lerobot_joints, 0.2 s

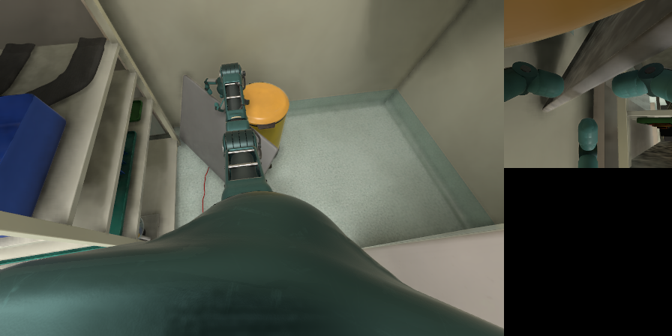R joints -16 52 50 -2 -63 -109, 704 263 367, 16 64 -75, -78 55 31, 45, tips 0 -31 137, 26 15 136, -27 16 137. Torso joints 86. Base. Head 8 63. Camera 92 9 960, 45 7 -89, 15 -99 0
{"j1.pos": -16.1, "j2.pos": 52.3, "j3.pos": 50.2, "j4.pos": -2.4, "j5.pos": -63.2, "j6.pos": -109.0, "grip.pos": 31, "thumb_x.pos": 0.0, "thumb_y.pos": -30.7, "thumb_z.pos": 136.6, "index_x.pos": 26.4, "index_y.pos": 15.3, "index_z.pos": 136.3, "middle_x.pos": -27.1, "middle_y.pos": 15.7, "middle_z.pos": 136.6, "t1.pos": 85.7, "forward.pos": 0.0, "left.pos": 0.0, "turn_left.pos": 0.0, "pan.pos": 8.5, "tilt.pos": 63.0}

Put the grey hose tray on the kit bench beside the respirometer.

{"j1.pos": -16.8, "j2.pos": 51.9, "j3.pos": 48.5, "j4.pos": -3.1, "j5.pos": -61.0, "j6.pos": -108.0, "grip.pos": 31, "thumb_x.pos": 0.0, "thumb_y.pos": -30.1, "thumb_z.pos": 136.5, "index_x.pos": 26.6, "index_y.pos": 15.2, "index_z.pos": 136.7, "middle_x.pos": -27.4, "middle_y.pos": 15.5, "middle_z.pos": 136.6, "t1.pos": 85.6, "forward.pos": 0.1, "left.pos": 0.0, "turn_left.pos": 0.0, "pan.pos": 8.5, "tilt.pos": 63.0}
